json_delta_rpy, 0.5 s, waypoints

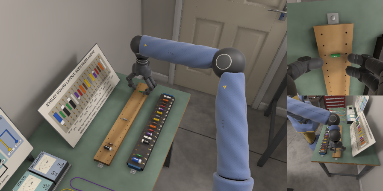R 666 -731 889, -3 21 -98, -100 9 4, 49, tips 0 -36 159, 15 35 160, -15 34 160. Base. Camera 232 147 1945, 28 -60 -75, -91 -42 0

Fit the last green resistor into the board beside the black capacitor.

{"arm": {"position": {"x": -0.1, "y": -0.5, "z": -13.7}, "rotation": {"roll": -0.3, "pitch": -0.8, "yaw": 0.0}, "thumb": {"thumb_x": 0.0, "thumb_y": -0.1, "thumb_z": 0.0}, "index": {"index_x": 0.0, "index_y": 0.1, "index_z": 0.6}, "middle": {"middle_x": 0.0, "middle_y": 0.1, "middle_z": -0.1}}, "base": {"forward": 0.1, "left": 0.0, "turn_left": 0.0}}
